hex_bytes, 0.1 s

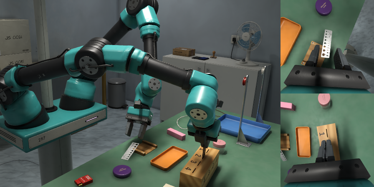R 232 436 843, 25 86 44, 87 0 -50, 1. L -12 492 1001, -24 79 -57, -92 0 39, 44. Camera 560, 1 31 95, 100 -2 0

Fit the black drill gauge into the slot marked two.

7C880085F800800800FFF80080080080080080087F
